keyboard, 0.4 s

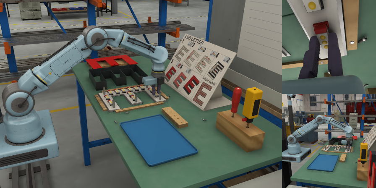R 89 595 1297, -1 100 1, 93 0 38, 14. Base. Camera 622, 0 42 91, 100 -1 0

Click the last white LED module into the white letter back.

> f10 x14
